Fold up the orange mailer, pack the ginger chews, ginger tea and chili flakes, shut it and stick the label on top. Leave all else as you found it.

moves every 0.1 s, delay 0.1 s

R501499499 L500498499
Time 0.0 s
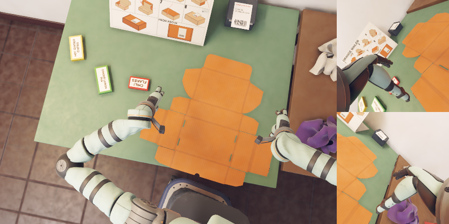C579 R595799293500600500535500594081t513490603i518589604m503590605e639724227 L487804311500600500465500406081t513510603i518411604m503410605e417779251

R500496498 L500495499e498490501
R500488498e499492498 L501489498e495470500
R500480498501500500500e497485496 L500481497501500500500e494456499
R500475497e496480495 L500474497e496452499
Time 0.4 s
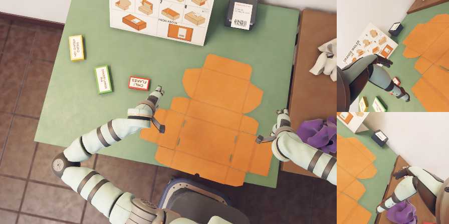C579 R595796293500600500535500594081t513490603i518589604m503590605e639723226 L487801311500600500465500406081t513510603i518411604m503410605e416773251

R500474497e496479495 L500473498e498456500
R501476499e496480496 L500475499e500465500
R501481499e497484497 L501480499e501474500
R501481500e497483497 L501481500e501476500
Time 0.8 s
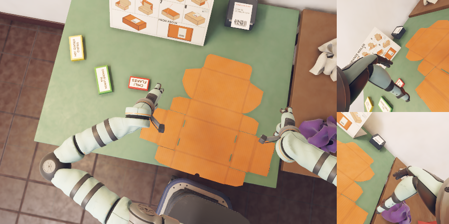C579 R594785292500600501535499594081t513490603i518589604m503590605e638713224 L487791311500600500465500406081t513510603i518411604m503410605e415753251

R501481500e496483498 L500481499e501478499
R501480498e496482498 L500479498e501477499
R501479498e496481498 L501478498e501475500
R501480499e496482498 L501480499e502476501
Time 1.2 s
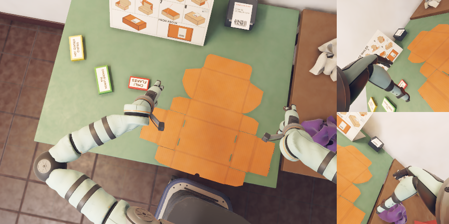C579 R594777292500600501535499594081t513490603i518589604m503590605e636705222 L487782311500600500465500406081t513510603i518411604m503410605e415742250

R501485499e497486500 L501484499e502480501
Re498491502 L501491499e502486501
R500498499500500500500 Le502494501
R500500499 L500500499
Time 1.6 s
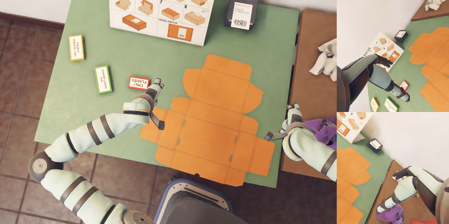C579 R594772292500600500535500594081t513490603i518589604m503590605e635698221 L487777311500600500465500406081t513510603i518411604m503410605e415732250

L500499499
L500496499500500500500
R501497498 L501497498
B497503506
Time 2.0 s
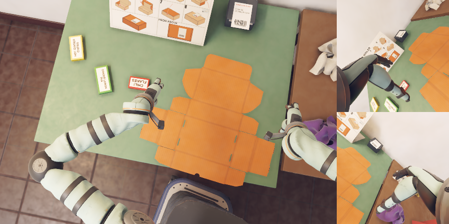C579 R594773293500600500535500594081t513490603i518589604m503590605e635698222 L487778311500600500465500406081t513510603i518411604m503410605e415732250

B488511521
B477519538
B471524548
B470525550
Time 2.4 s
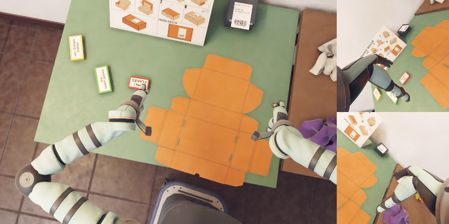C579 R579773294499600500527500596081t513490603i518589604m503590605e626698224 L471778303499600500473500404081t513510603i518411604m503410605e405732239

B475521542
B484513527
hold
hold
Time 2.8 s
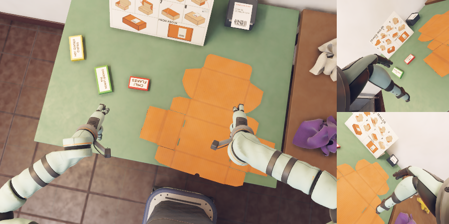C579 R552771290501600501517499599081t513490603i518589604m503590605e608698229 L443778288501600501483501401081t513510603i518411604m503411605e387732217

hold
hold
hold
hold
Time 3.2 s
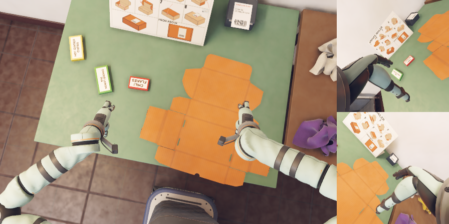C579 R556773292500600500517500599081t513490603i518589604m503590605e608698229 L447778290500600500483500401081t513510603i518411604m503410605e387732216

hold
hold
hold
hold
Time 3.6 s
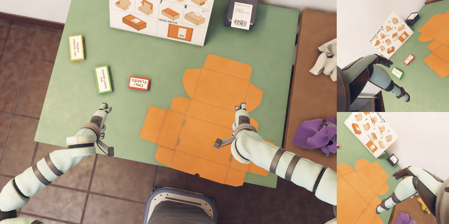C579 R555772291500600500517500599081t513490603i518589604m503590605e608698229 L446778289500600500483500401081t513510603i518411604m503410605e387732216

R499499498
R495501494498500503500
R489507488494501509500
R483514482490503516500
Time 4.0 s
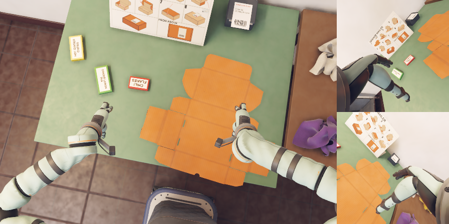C579 R554774290496600498517503598081t513490603i518589604m503590605e608699229 L446778289500600500483500401081t513510603i518411604m503410605e387732216

R476519476486504523500e511522501
R470518470482506530500e514526499
R463512466479509536500e517532497
R459502466476512541500e522540493
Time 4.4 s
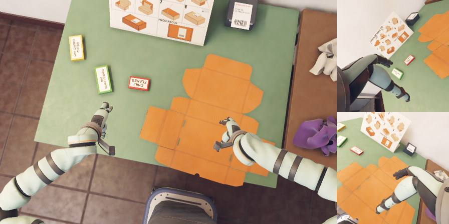C579 R540781278460588476518533593081t513490603i518589604m503590605e613707229 L446778290500600500483500401081t513510603i518411604m503410605e387732216

R459489470474516547500e522545490 L500498498
R462475479471522552500e522549486
R469459494467529556500e519552483
R478446512461535561500e512558483
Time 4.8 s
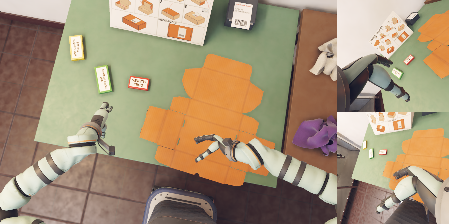C579 R521772267408527471501576565081t513490603i518589604m503590605e621725226 L446778289500600500483500401081t513510603i518411604m503410605e387732216

R493437533453539568500e504565483
R516438552443541575500e494573482
R545454565436540581500
R572482566434537585500
